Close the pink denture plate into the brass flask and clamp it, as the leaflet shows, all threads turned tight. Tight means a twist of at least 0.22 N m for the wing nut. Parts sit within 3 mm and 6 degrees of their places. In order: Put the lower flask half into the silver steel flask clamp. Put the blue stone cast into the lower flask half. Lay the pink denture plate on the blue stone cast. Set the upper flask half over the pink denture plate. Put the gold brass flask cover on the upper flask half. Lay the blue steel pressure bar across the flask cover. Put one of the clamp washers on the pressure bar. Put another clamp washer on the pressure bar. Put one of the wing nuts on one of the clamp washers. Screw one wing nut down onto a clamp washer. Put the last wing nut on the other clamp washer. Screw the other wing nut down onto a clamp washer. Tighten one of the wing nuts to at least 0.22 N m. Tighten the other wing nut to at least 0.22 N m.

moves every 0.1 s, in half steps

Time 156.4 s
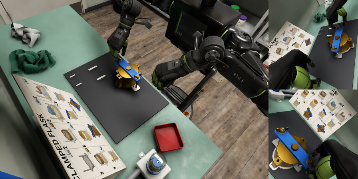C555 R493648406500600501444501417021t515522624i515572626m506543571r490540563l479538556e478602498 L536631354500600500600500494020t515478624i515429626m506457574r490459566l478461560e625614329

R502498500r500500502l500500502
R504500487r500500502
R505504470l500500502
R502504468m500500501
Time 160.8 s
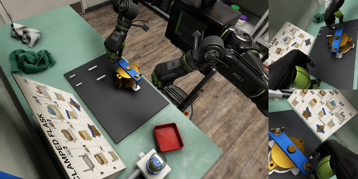C555 R490650404500600501443500418020t509522624i515572626m506543574r490540566l478539559e477603496 L536631355500600500600500494020t515478624i515429626m506457574r490459566l478461560e625614329

R523498488t504494501
R517500485t505496501
R511498482t507499500
R508498487t508501500
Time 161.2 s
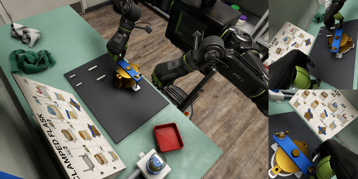C555 R493650400500600501444501417027t511515625i515572626m506543574r490540566l478539559e477602492 L536631354500600500600500494020t515478624i515429626m506457574r490459566l478461560e625614329

Rt508504500
R502498498t506506500
Rt505507500
Rt504507499
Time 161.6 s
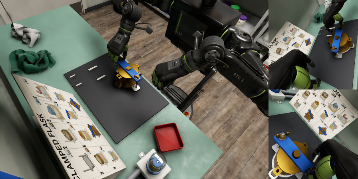C555 R493650400500600501444501417025t517518625i515572626m506543574r490540566l478539559e477602491 L536631354500600500600500494020t515478624i515429626m506457574r490459566l478461560e625614329

Rt503507499
Rt501507499
Rt500507499
hold
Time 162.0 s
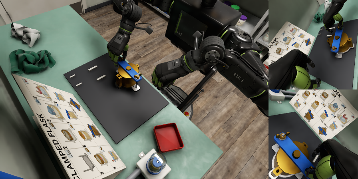C555 R493650400500600501444500417021t517521624i515572626m506543574r490540566l478539559e477602491 L536631354500600500600500494020t515478624i515429626m506457574r490459566l478461560e625614329

Rt500506499
Rt499506499
hold
hold
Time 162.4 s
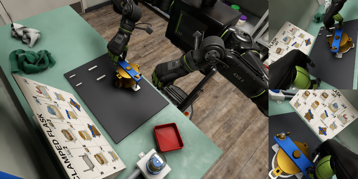C555 R493650400500600501444500417020t517523624i515572626m506543574r490540566l478539559e477602491 L536631354500600500600500494020t515478624i515429626m506457574r490459566l478461560e625614329

Rt499505500
hold
R498496498t498504500
R494494489t498504499
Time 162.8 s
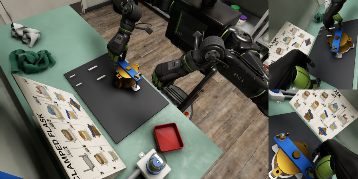C555 R493650399500600501443500418020t516523625i515572626m506543574r490540566l478539559e478602491 L536631354500600500600500494020t515478624i515429626m506457574r490459566l478461560e625614329

R489496482498500500500
R485496483
R482498489t499504499
R480498496
